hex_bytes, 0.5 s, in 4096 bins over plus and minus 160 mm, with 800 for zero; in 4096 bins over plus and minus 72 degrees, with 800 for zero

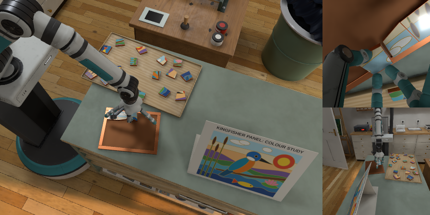R -92 1063 478, 0 100 0, 13 0 99, 33, tips 0 -24 147, 112 -36 129, 13 20 149, -14 22 149, -112 -36 129. Base. Camera 1113, 4 90 43, 100 -4 0

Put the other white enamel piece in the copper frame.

7E87E486A7C17FD7E2E20800800800800800800800800800800800800800800800800800800
